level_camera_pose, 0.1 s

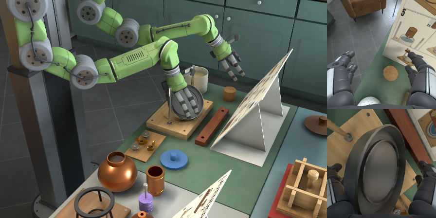R 80 816 1217, 27 96 -5, 40 -16 -90, 126, tips 18 -92 134, 18 87 138, -18 89 137, -18 -88 138. L 322 744 1400, 64 77 -4, -6 0 -100, 122, tips 18 69 147, 18 -69 147, -18 -69 147, -18 69 147. Base. Camera 1676, 0 56 83, 100 -1 0
R520704554527596495540484410126t500500500i500500500m500500500r500500500 L580686600564577496494500400122t500500500i500500500m500500500r500500500 B500500500

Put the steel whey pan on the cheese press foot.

R521703553530595489539477411126t500506504i500494503m500494503r500506503 Lt500500501
